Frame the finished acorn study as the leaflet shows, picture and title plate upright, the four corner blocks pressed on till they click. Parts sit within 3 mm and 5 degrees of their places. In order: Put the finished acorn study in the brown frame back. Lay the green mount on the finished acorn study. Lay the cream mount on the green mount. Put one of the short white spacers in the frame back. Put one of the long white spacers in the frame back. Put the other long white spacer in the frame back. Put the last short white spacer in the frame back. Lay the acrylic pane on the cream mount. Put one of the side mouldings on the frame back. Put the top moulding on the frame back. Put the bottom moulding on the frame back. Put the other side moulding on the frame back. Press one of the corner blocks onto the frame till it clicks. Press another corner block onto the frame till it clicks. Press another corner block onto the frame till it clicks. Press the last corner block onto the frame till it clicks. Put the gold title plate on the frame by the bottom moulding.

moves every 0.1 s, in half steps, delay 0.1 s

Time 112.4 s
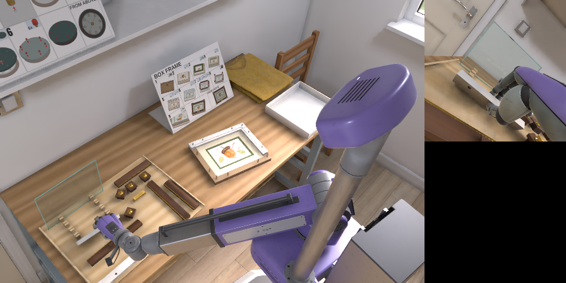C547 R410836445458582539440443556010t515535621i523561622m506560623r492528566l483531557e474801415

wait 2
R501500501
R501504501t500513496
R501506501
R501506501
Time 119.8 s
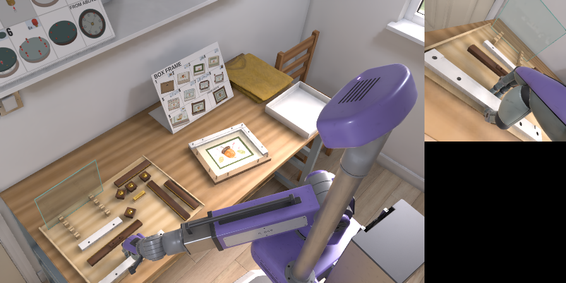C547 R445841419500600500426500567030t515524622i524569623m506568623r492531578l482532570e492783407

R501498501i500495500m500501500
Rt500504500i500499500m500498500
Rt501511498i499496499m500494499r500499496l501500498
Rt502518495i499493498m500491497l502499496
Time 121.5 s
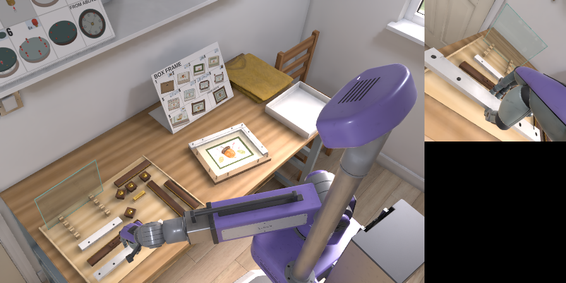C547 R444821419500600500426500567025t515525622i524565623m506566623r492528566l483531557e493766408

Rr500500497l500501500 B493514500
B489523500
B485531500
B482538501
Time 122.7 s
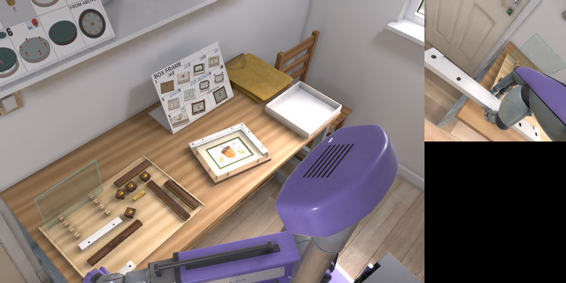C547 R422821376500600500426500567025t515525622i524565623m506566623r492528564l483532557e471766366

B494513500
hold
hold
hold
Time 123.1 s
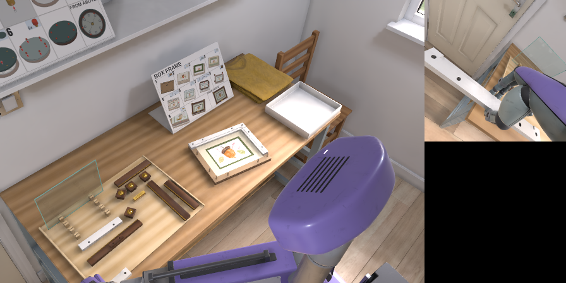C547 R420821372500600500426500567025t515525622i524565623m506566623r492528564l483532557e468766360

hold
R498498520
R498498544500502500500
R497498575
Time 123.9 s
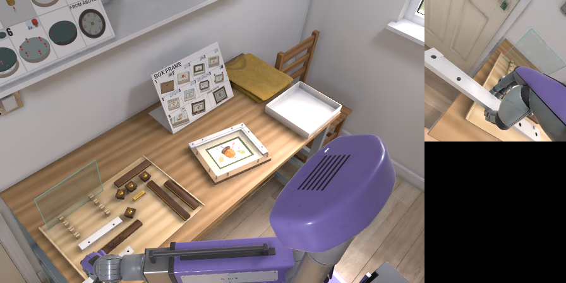C547 R419821395500600499428501569025t515525622i524565623m506565623r492528564l483532557e466766376

R521498636501506501500
R529498636501506501500
R535498633501506501500
R542498631501506501500
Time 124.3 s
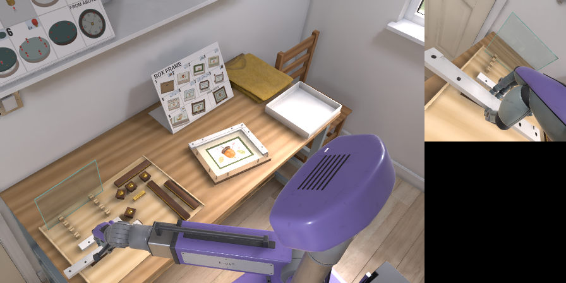C547 R423821423500600499431501572025t515525622i524565623m506565623r492528564l483532557e469766398

R547498630503506500500
R554498629503506500500
R559498623
R566498618500506500500
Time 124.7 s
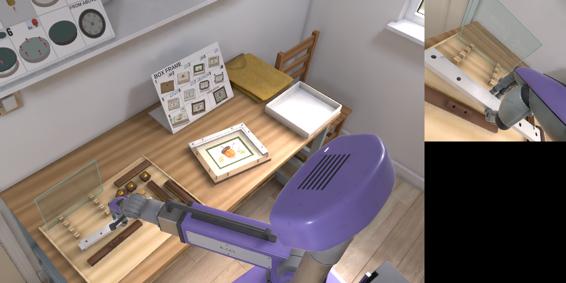C547 R432821449499600499433500575025t515525622i524565623m506565623r492528564l483532557e475766419

R572498618500506500500
R577498615503506500500
R583498609503506500500
R591498605501506499500
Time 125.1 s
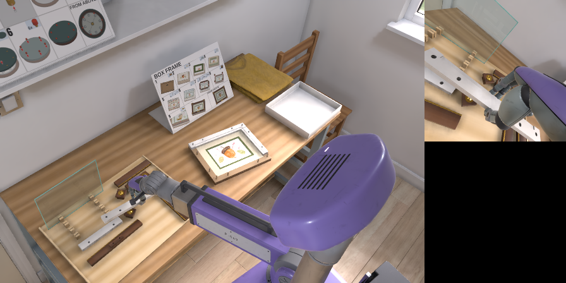C547 R446821473499600499436500577025t515525622i524565623m506565623r492528564l483532557e485766438

R594496602500506500500
R598496598
R603498592503506500500
R608498586501506499500
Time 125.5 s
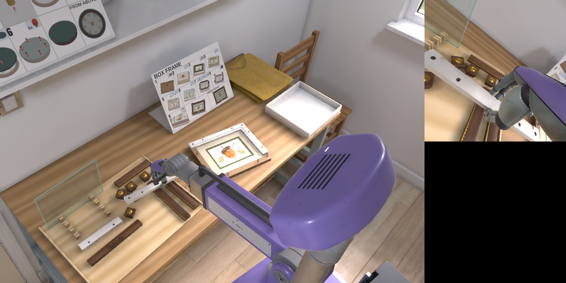C547 R465821494499600499439500579025t515525622i524565623m506565623r492528564l483532557e500766454

R611498580501506499500
R616498574501506499500
R619498568501506499500
R621498562501506499500
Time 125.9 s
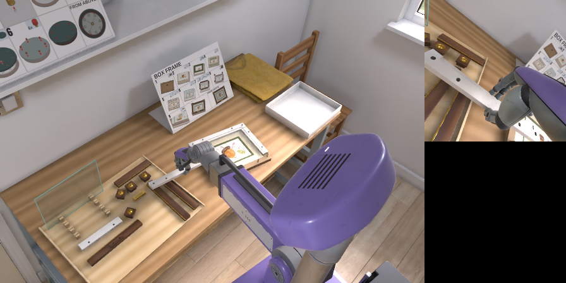C547 R487821511499600499442500581025t515525622i524565623m506565623r492528564l483532557e517766468

R625498558500506500500
R627500549500506500500
R630500544501506499500
R632498538
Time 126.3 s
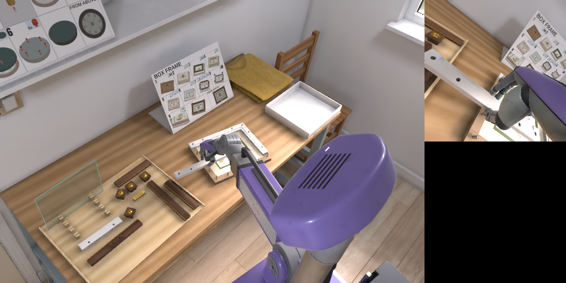C547 R513821522498600499445500584025t515525622i524565623m506565623r492528564l483532557e537767477

R634498533501504499500
R630500525500506500500
R620506516499506499500
R593522510500504497500
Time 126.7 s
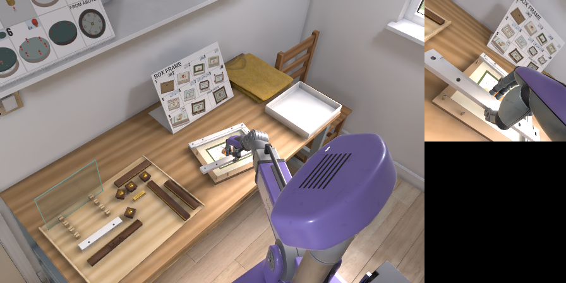C547 R539821529498600500448499585025t515525622i524565623m506565623r492528564l483532557e558767482

R558538504
R527544500
R508538500
R500522500
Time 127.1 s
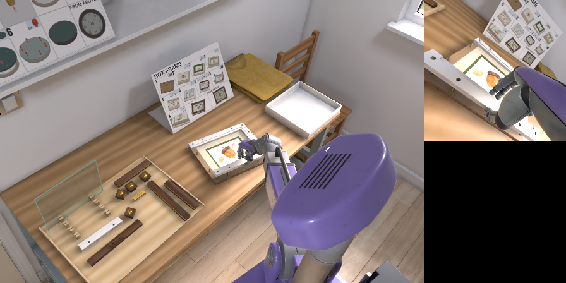C547 R550829530499600500449500586025t515525622i524565623m506565623r492528564l483532557e569772484

hold
R500500500500502500500t502519494i499491498m499490496l501499500
hold
hold
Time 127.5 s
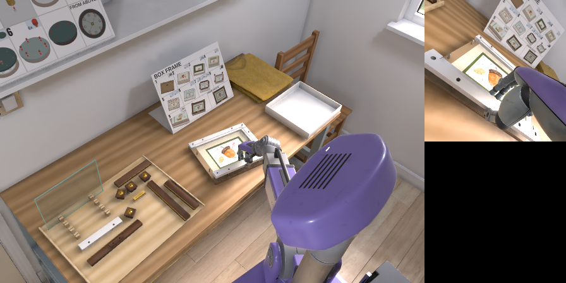C547 R550831530499600500449500586025t515525622i524565623m506565623r492528564l483531556e569775484

R500498497r499501499l501500503
Rl501500504
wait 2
Rl501500503
hold
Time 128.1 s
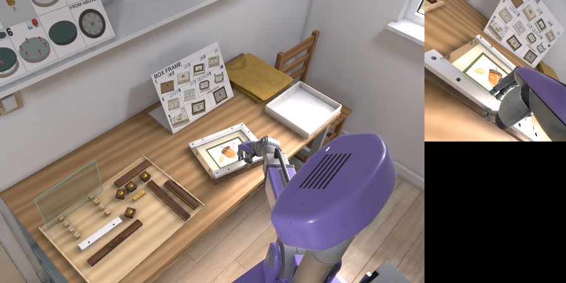C547 R550831530499600500450500586025t515525622i524565623m506565622r492529565l483531559e569775484

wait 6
R500498497
hold
hold
hold
R500496500
R500492500
hold
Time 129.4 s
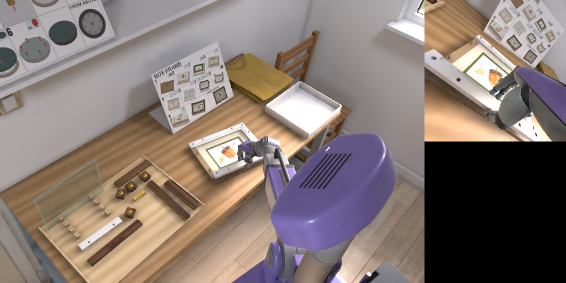C547 R550831530499600500450500586025t515525622i524565623m506565622r492529565l483531559e568774483

R499498501504498498500
R500504503
R500508500503500500500
R501510499
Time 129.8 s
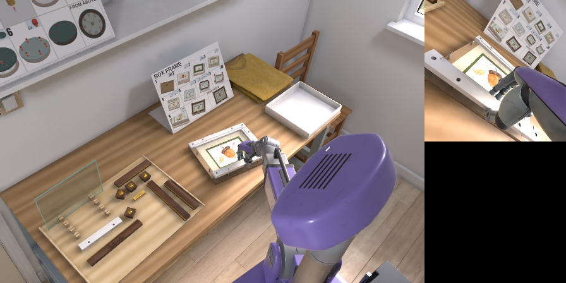C547 R550830530500600501449499586025t515525622i524565623m506565622r492529565l483531559e568774483

R501510499
R500510500
R501510499
R501508499
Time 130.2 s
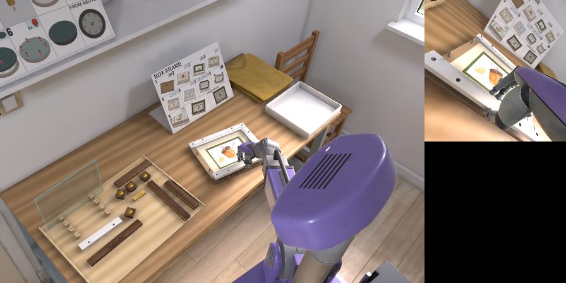C547 R550833530500600502449498586025t515525622i524565623m506565622r492529565l483531559e568777483

R501508499
R500508497
R500508497
R501508499
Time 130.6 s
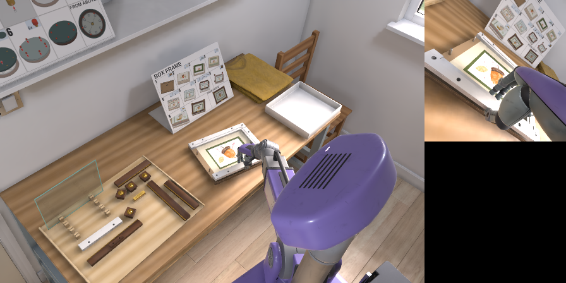C547 R550835530500600502449498586025t515526622i524565623m506565622r492529565l483531559e568778483

R501510499
R501510499
R500510497
R501506499
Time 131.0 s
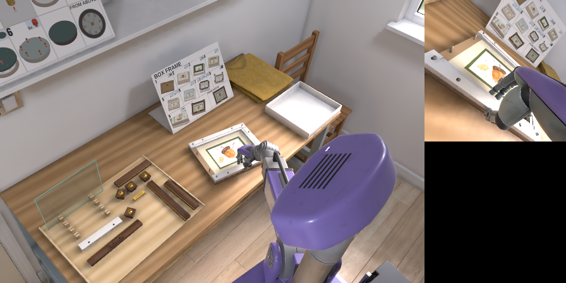C547 R550837530500600502449498586025t515526622i524566623m506566622r492529565l483531559e568780483

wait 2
Rt501510497i499495499m500496498r500500499l500500501
Rt499500500i500499500m500499500r500500499l500500499
Rt500499500i500501500m500501500r500500499l501500500
Rt500499500r499500500l501500500
Rt500499500i500501500m500501500r499500500
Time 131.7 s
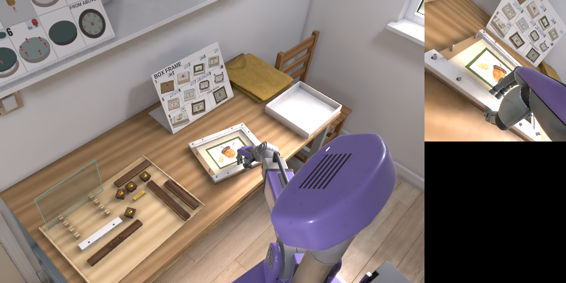C547 R550838530500600502449498586028t515524622i524567623m506567623r492529565l483531558e568781483

Rt500499500i500501500r499500500
Rt500495500i500505500m500505500r500500501l500500501
Rt500496500i500506500m500506500r500501506l500500502
Rt500498500r500501507l500501508
Rt500501500i500502500m500502500r500501504l500501506
Rr500502506l500501507
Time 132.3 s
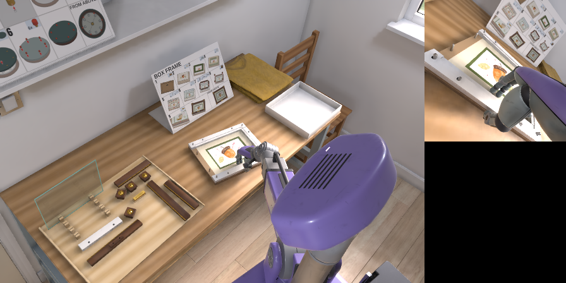C547 R550838530500600502449498586038t515520622i524573623m506573623r492529570l482531561e568781483

Rr500501503l500502504
R499498499r499501503l500501502
R499496499r499500502l500501502
R500486500r500500502
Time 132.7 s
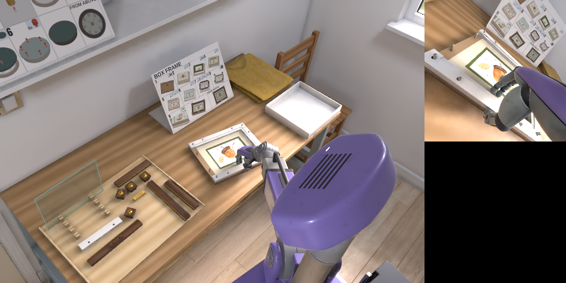C547 R550838530500600502449498586037t515521622i524574623m506574623r492531576l482532567e568781483

R501468499
R496444499l500500502
R482420500l500500502
R449424500500498500500l500500502
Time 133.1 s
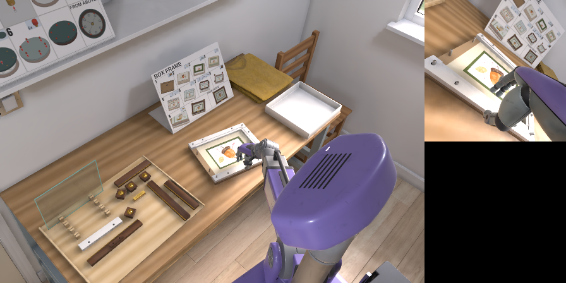C547 R550832530500600502449498586037t515522622i524574623m506574623r492531578l482532569e568776483

R408452498500496500500
R376480494500494500500
R366494488500494500500
R364498481499494501500
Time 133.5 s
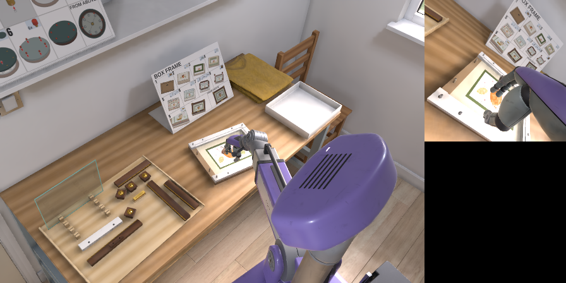C547 R533821529500600502447499585037t515522622i524574623m506574623r492531578l482532570e555767483

R364500475500492503500
R368500468500492503500
R370498462
R371498455499494501500
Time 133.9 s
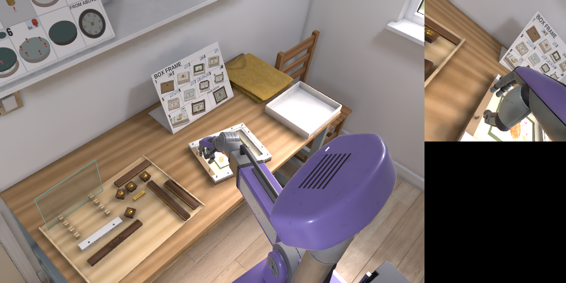C547 R506821524500600501443499582037t515522622i524574623m506574623r492531578l482532570e533767480

R374498449499494501500
R376498443499494501500
R382498437500494503500
R384500432500494503500
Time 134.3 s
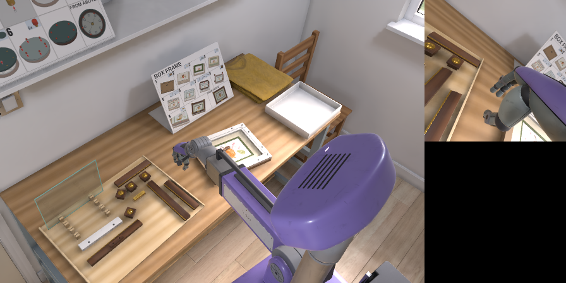C547 R480821514500600501440500580037t515522622i524574623m506574623r492531578l482532570e512767473

R387500426499494501500
R388498421499494501500
R392498417499494501500
R397498411499494501500
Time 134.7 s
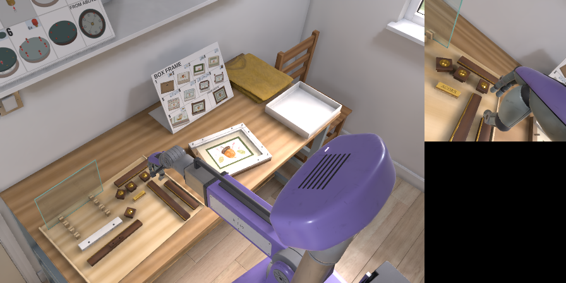C547 R456821499500600501437500578037t515522622i524574623m506574623r492531578l482532570e493767461

R403498408499494501500
R407498403499494501500
R412498400499494501500
R416498393499494501500
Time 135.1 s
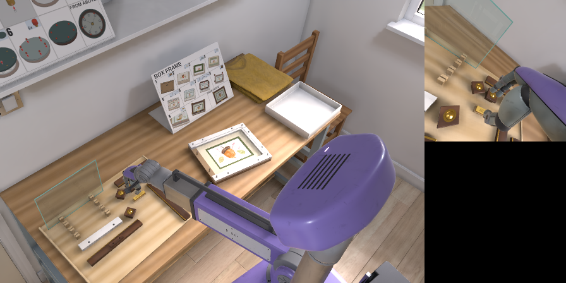C547 R435821480500600501434500575037t515522622i524574623m506574623r492531578l482532570e477767447

R420498391499494501500
R427500389499494501500
R436502392499494501500
R449516409
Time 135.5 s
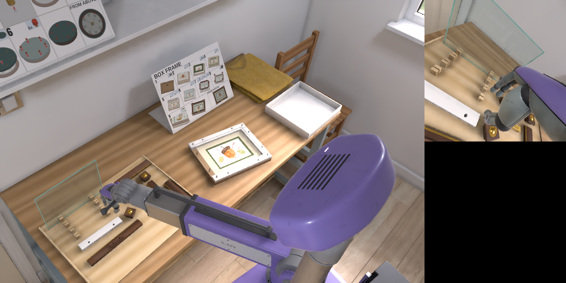C547 R419821458500600500431500573037t515522622i524574623m506574623r492531578l482532570e463767429

R468536439499496501500
R485546468
R497544489
R501532499
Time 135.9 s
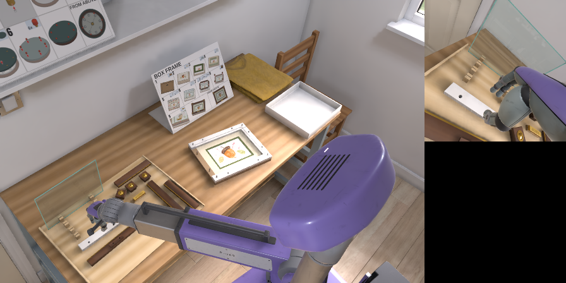C547 R411828444500600500430500571037t515522622i524574623m506574623r492531578l482532570e457773419

hold
R503502500
hold
hold
hold
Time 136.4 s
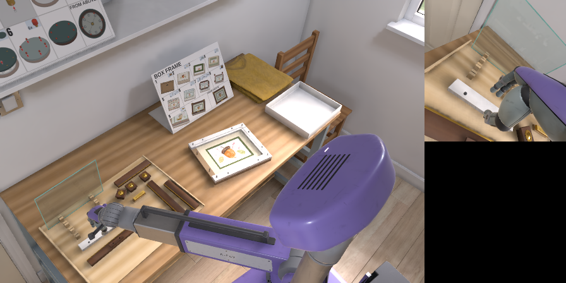C547 R411832444499600500429500571037t515522622i524574623m506574623r492531578l482532570e457776418

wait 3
R503510503
R503522503
R503530503
R503530500
R503526500
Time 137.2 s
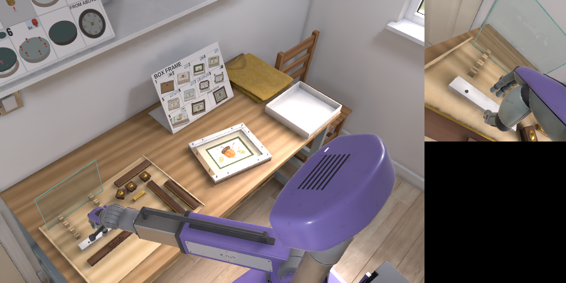C547 R411836444499600500429500571037t515522622i524574623m506574623r492531578l482532570e457779419

R503520500
R501510501
hold
hold
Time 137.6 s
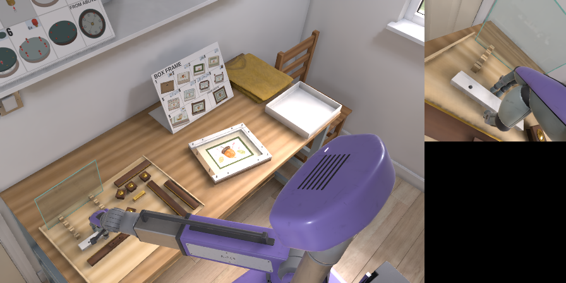C547 R411841444499600500429500571037t515522622i524574623m506574623r492531578l482532570e457783419

R503498500
hold
Rt500503500i500495500m500497500
Rt500505500i500493500m500495500
Ri500493500m500495500
Rt500504500i500493500m500495500
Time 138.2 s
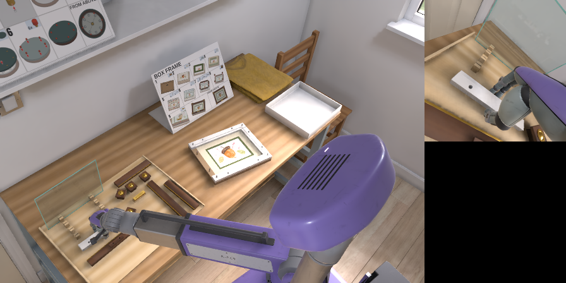C547 R411841444499600500429500571029t515525622i524568623m506569623r492531578l482532570e457784419

Rt500499500i500498500m500495500
Rm500495500
Rt501507498i499494499m500498499r500500499
Rt502515496i499491498m500496498r500499496l501499497
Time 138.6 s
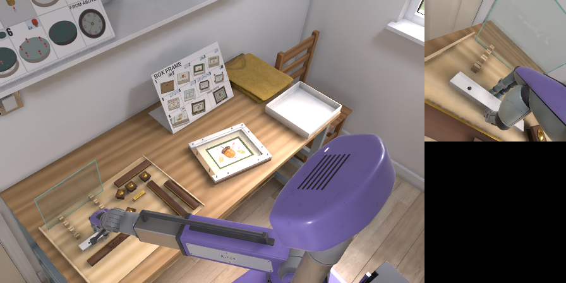C547 R411841444499600500429500571028t515523622i524567623m506566623r492531578l482532570e457783419

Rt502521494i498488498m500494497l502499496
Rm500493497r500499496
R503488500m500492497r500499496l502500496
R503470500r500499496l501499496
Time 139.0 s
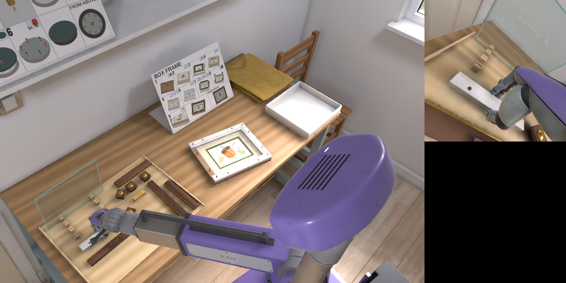C547 R411841444499600500429500571025t514526622i523565623m506566623r492530574l483531566e457784419

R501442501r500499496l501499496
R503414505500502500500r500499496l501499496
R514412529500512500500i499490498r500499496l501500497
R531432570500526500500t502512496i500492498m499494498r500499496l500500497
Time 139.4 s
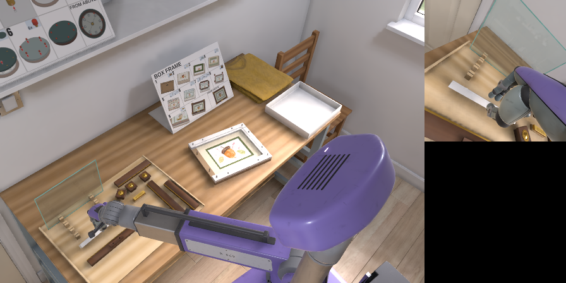C547 R411828445499600500430500572004t516539618i522557622m506560620r492529570l484530561e457775419

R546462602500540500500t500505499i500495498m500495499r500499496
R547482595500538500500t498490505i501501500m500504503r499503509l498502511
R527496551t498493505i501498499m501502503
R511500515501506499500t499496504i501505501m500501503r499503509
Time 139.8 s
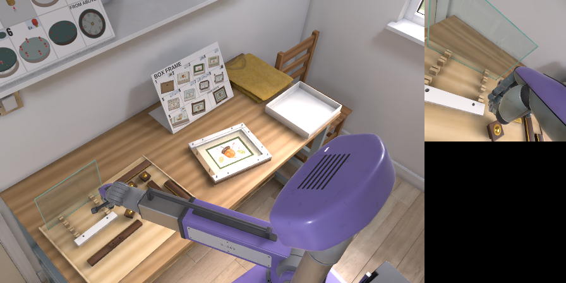C547 R419821462499600499449500586001t516540619i523554621m506558621r492529572l482530564e459767429

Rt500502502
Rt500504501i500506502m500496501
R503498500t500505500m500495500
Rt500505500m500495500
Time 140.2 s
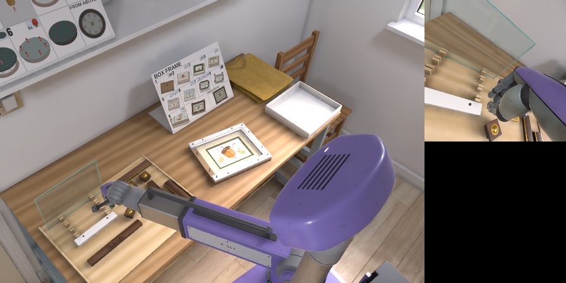C547 R419821463500600500450500586003t515540622i524559622m506557623r491531578l481532570e460767430

Rt500503500m500496500
Rt500494502i500508501m499494497
Rt500481503i498523501m499488488
Rt499463503i496534499m499485476
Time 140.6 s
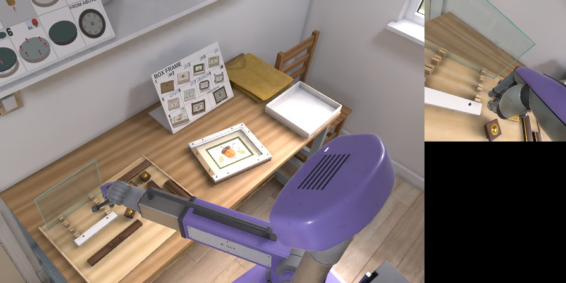C547 R420821463500600500450500586002t515540623i524564623m506551622r491531578l481532570e460767430

Rt501460500i494531496m501488470
Rt500466497i495520496m501495479
Rt500479496i495512496
Rm500500496
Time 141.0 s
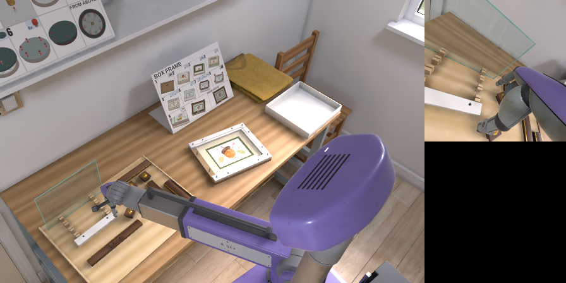C547 R420821463500600500450500586055t515497624i518599620m506536592r491531578l481532570e460767430

Rm500500496
R497498497499498501500t500501499i499497501
R485498484500488500500t500505500i500493502
R465498467500478500500t500509500i500490503
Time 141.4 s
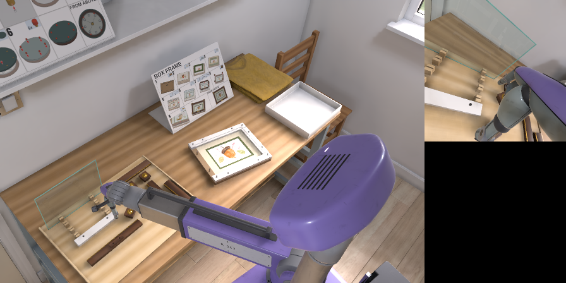C547 R419821463499600500448500586062t515492622i515602619m506536587r491531578l481532570e459767430

R447502445500466500500t500510500i500490502
R440512435500460500500t500511500i500491502
R456532450500468500500t500511500i500491502
R476548470500482500500t500511500i500493501
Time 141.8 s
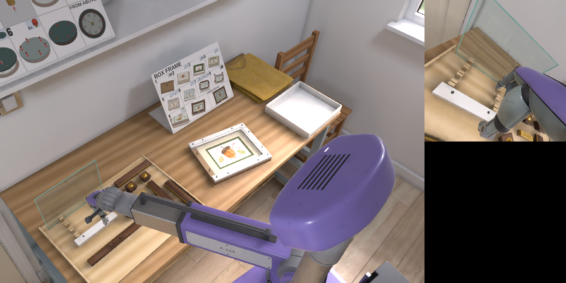C547 R408823452500600500430500571044t515504622i515590622m506536587r491531578l481532570e454768426

R492550488499492501500t500509500i500492501
R500540497t500507500i500491500
R503520500t500505500i500494500
Rt500505500
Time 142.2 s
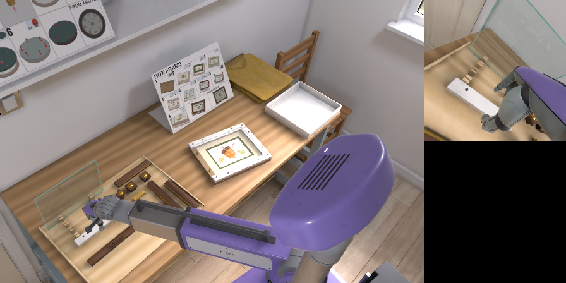C547 R406833449500600500426500567027t515515622i515578623m506536587r491531578l481532570e452777424

Rt500505500i499497500
Rt500498500i500494500m500500499r500500499l501500500
Rt500495500i500499500r500500499l501500501
R501498501t500498500i500499500r500500499
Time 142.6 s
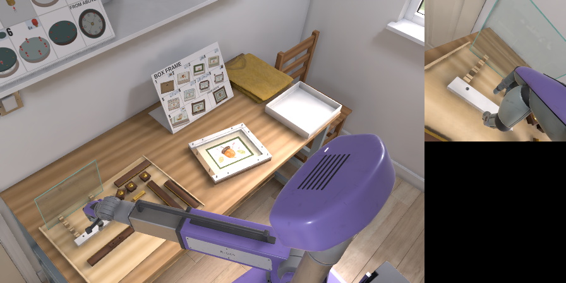C547 R406833449500600500426500567023t515517622i515574623m506536587r491531578l482532570e452777424

R501506501t500504500i500501500r501500500
R503518500t500507499i500493500r500500499l500501500
R503526500t500501500i499500500
R503530500t500501500i500501500m500500501r499500500l500501501
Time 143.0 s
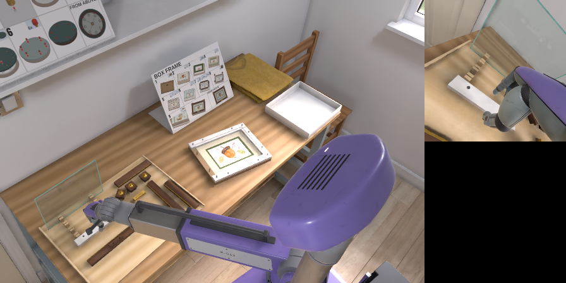C547 R406835449500600500426500567019t515520622i515572623m506536586r492531578l482532570e452779424

R505526497i500504500
R512520489
R519508485
R523502480
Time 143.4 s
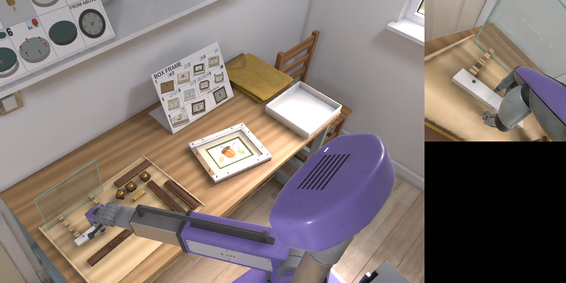C547 R408841448500600500426500567021t515519622i515575623m506536587r491532579l481533571e453783424

R524498479
R524498479
R520492483
R515484489
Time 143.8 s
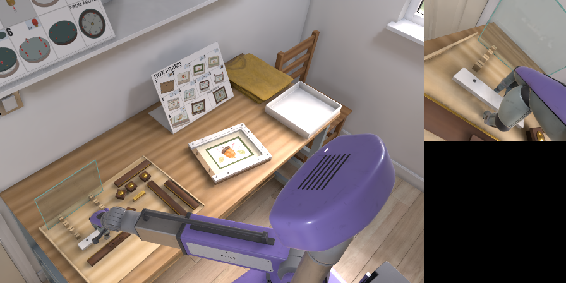C547 R412841444500600500426500567021t515520622i515575623m506536587r491532579l481533571e457783420

R510474501
R508468509
R517470523
R530478535
